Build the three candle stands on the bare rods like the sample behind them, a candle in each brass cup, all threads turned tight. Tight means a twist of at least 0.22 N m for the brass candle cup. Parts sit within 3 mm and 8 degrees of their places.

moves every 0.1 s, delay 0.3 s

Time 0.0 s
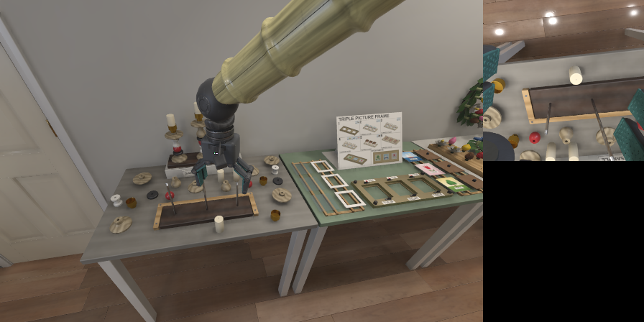C535 R489589349500600500403500523112e567466284

hold
B501500504
B504500515
B508500530
R498501501 B511500543
B514501555
B517501564
B519501570
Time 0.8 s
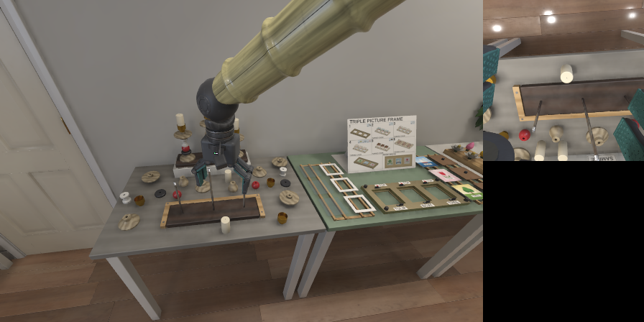C535 R489589349500600500403500523112e568466282

R499500501 B519501573
B519501573
B518501569
B516501563
B514501553
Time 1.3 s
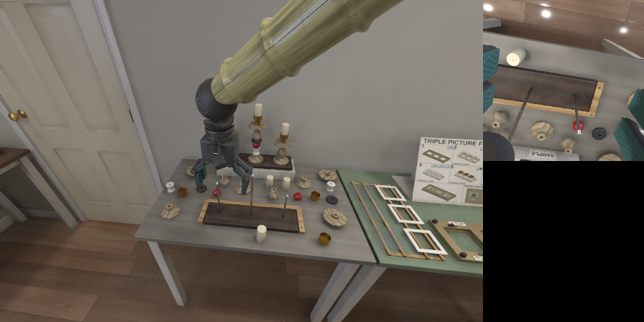C535 R489589349500600500403500523112e566466284

B511501541
R501499499 B508500528
B504500513
R502499499
hold
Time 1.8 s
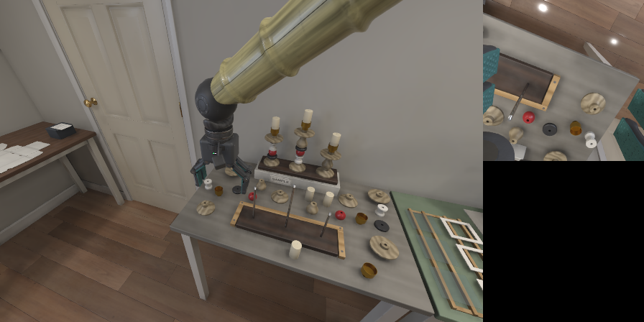C535 R489589349500600500403500523112e567466283

hold
hold
R509505511498495500500
R521509522496489501500
R532515534493482501500
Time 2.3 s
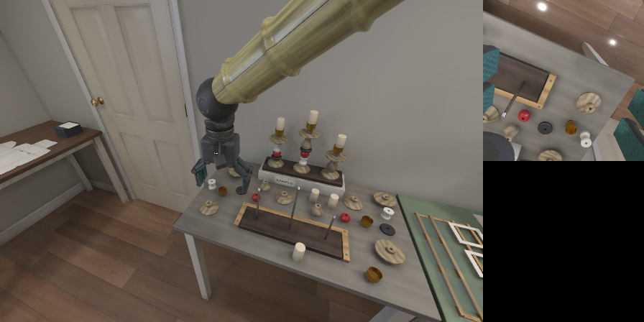C535 R490589349500600500403500523112e567466284

R539519541491476500500e540540545
R541522543490470499500e537547548
R541522544489467498478e528549545
R540522543488465496500e514546541
R539522541489464494461e502542537
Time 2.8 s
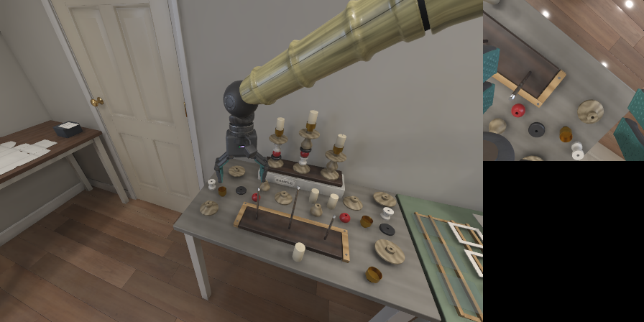C535 R504596364501599488400500492112e580478298

R538523540490463492500e494537533
R537524539491463491481e487533529
R536525539492463489500e483529525
R536528539493463488500
R535532539495463487500
